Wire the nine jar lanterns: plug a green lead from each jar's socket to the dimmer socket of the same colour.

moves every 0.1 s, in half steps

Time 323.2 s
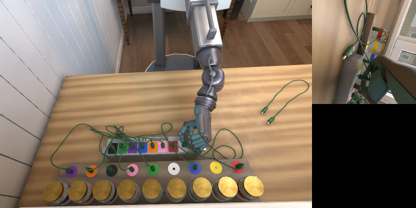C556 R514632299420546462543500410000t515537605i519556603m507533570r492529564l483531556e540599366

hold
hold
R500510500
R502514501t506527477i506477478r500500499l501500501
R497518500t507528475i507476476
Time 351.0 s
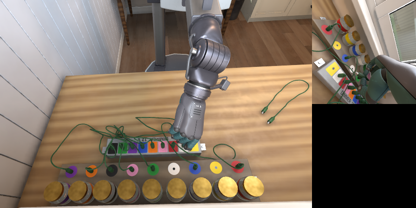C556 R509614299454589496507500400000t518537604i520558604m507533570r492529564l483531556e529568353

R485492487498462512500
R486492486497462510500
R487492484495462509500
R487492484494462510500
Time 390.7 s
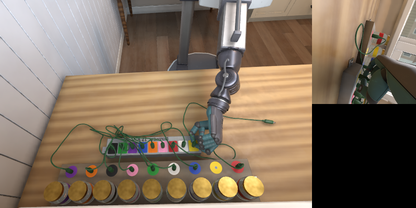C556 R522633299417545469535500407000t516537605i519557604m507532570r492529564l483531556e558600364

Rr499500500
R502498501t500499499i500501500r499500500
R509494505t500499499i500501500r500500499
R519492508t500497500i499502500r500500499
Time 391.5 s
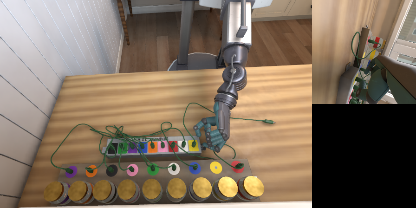C556 R527631302417545469535500406006t517529605i518566605m507534578r492529572l482531563e562598366

Rm500501504r499501504l500500504
Rm500501503r500501503l500501502
R502498501m500501503r500501503l500501502
R513482506l500502504
R526466509500502497500m500501503r500501502l500501504
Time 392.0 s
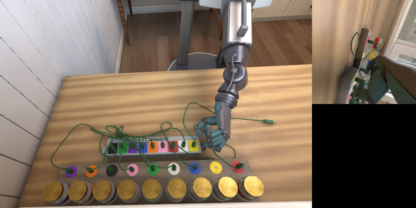C556 R528629302417545469536500407006t518529604i518566605m506535583r491531577l482532568e563597367

R537462515502506486500m500501503l500501502
R541470519503508474500m500501503l500500501
R546480520503512466500l500500501
R546494520502514463500
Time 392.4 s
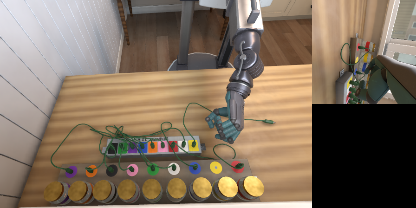C556 R537623306423559474530496405007t518529604i518566605m506536586r492531578l482532570e569588369

R547502521502514463500
R546504523502514463500
R545504522502514463500
R545506522504514461500
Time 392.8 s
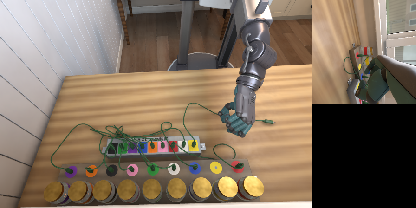C556 R548624311439577482518491402007t518529604i518566605m506536586r492531578l482532570e573583371

R546508523504512461500
R545508522502512463500
R546508520502514463500
R546508520504514461500
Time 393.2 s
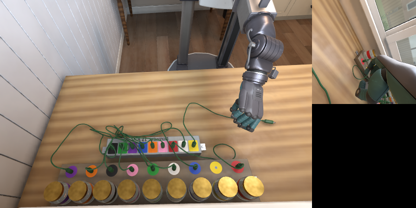C556 R559627316461591488506489401007t518529604i518566605m506536586r492531578l482532570e576580374

R545510522504514461500
R543510523504514461500
R545510522504512461500
R545510522502512463500
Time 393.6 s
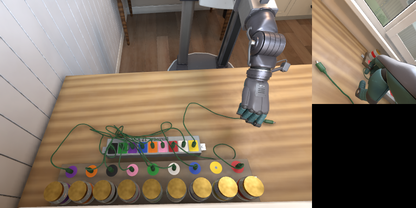C556 R570629321487599492493491401007t518529604i518566605m506536586r492531578l482532570e577579377

R545512522502514463500
R545514522504514461500
R545514522504514461500
R541516519504512464500
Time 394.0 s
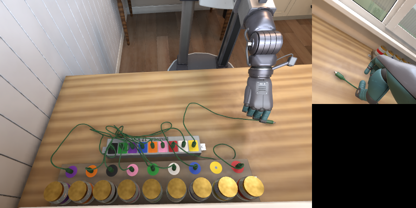C556 R580632325513599494481496402007t518529604i518566605m506536586r492531578l482532570e577580381

R537520518503510471500
R530522514501506480500
R516516508499504489500
R506508502
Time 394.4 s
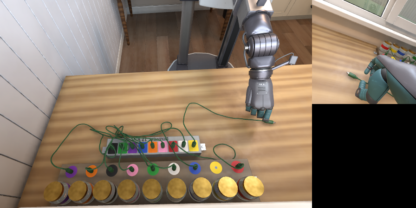C556 R587635329528596493476500403007t518529604i518566605m506536586r492531578l482532570e578584384

hold
hold
hold
R508506494
R516512487
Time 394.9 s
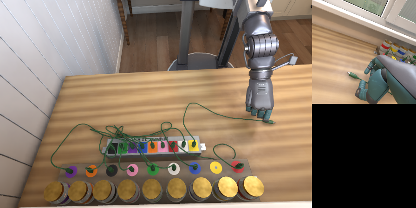C556 R588636328528596493475500403007t518529604i518566605m506536586r492531578l482532570e579585384

R520518485
R518522484
R516526487
R513526490
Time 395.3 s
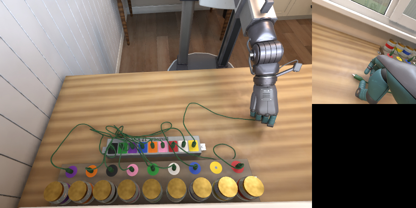C556 R592641325528596493476500403007t518529604i518566605m506536586r492531578l482532570e583589381

R508524494
R504520495
R500516497
R498512499
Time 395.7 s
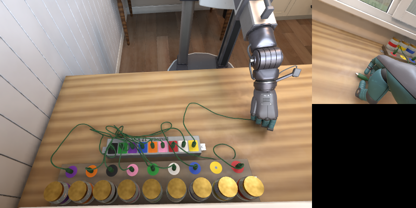C556 R594645324528596493476500403007t518529604i518566605m506536586r492531578l482532570e584592380

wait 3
R500502500
hold
R498504499
hold
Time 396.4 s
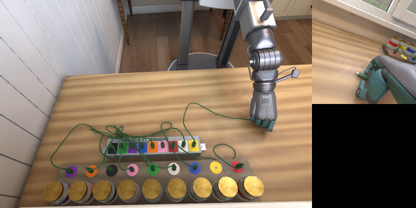C556 R594646324528596493476500403006t518529604i518565604m506536586r492531578l482532570e584593380

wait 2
Rt500503500i500497500
R499504502501502498500t499505500i500496500
hold
Ri501496500
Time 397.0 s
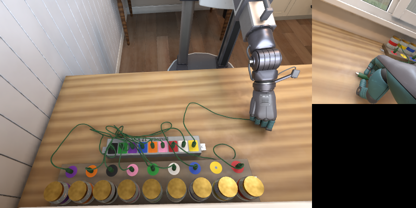C556 R594646325529595493475500403001t518533603i518562604m506536586r492531578l482532570e584593380

Ri501496500
Rt500502501i501496500
Ri499500500
Rt500504498i500495497m500500499r500500498l501500499
